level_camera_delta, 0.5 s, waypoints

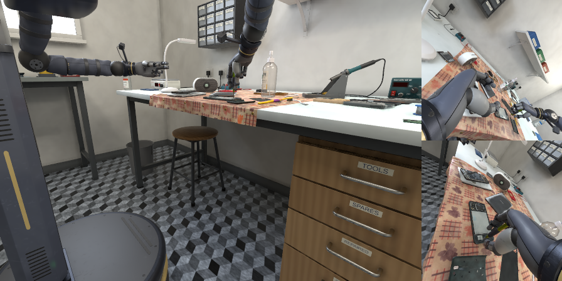R 91 39 865, -4 99 13, -23 -14 96, 23, tips 15 28 124, 23 66 125, 6 66 125, -10 40 65, -22 39 59. L -229 -49 1071, 85 0 -53, -53 0 -85, 35, tips 15 -22 124, 24 -72 125, 6 -72 125, -10 -40 66, -22 -39 59. Base. Camera 856, 0 29 96, 100 0 0

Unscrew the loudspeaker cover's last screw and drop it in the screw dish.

R498509498499540500500t500500500m500500500r500500501l500500500 L501501501500500500499t500500500i500500500m500500500r500500500l500500499 B500500500
